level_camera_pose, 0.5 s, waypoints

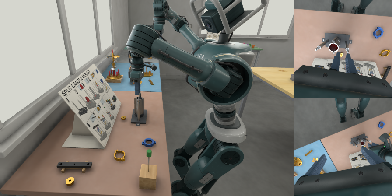R 69 165 1009, 1 100 0, -18 0 -98, 110. L -44 373 842, 0 100 1, -20 0 -98, 17. Base. Camera 558, 1 44 90, 100 -2 0
R517541502501600500482500402110 L489593460500600501480500402017 B500500500

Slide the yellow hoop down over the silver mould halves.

L482599430500600500523500403071
